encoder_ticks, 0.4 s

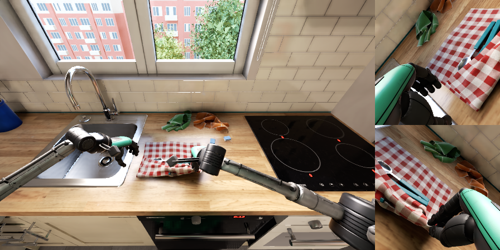R joints 39 34 -65 119 16 -83 65, 415 -32 230, 2 4 -100, 100 8 2, 0, tips 15 39 125, 23 49 125, 5 50 125, -13 47 121, -28 49 110. L joints 19 59 -30 110 57 -57 9, 460 244 225, -4 -4 -100, -90 43 2, 50, tips 15 -14 124, 21 -79 126, 4 -80 125, -12 -80 122, -28 -82 110. Torso joints 404. Base. Head 0 39. Camera 90 0 714, 77 0 -64, 0 -100 0
2490,2437,1312,3404,2229,1098,2791,0,15,39,125,23,49,125,5,50,125,-13,47,121,-28,49,110,2263,2715,1710,3299,2698,1400,2148,50,15,-14,124,21,-79,126,4,-80,125,-12,-80,122,-28,-82,110,404,0,0,2048,2048,2491

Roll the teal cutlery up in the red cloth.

2438,2472,1274,3474,2100,1117,2849,0,17,58,117,20,38,121,4,45,123,-13,48,122,-28,49,110,2263,2715,1710,3299,2698,1400,2147,50,15,-13,124,21,-80,126,4,-79,125,-12,-80,122,-28,-82,109,404,0,0,2048,2050,2492
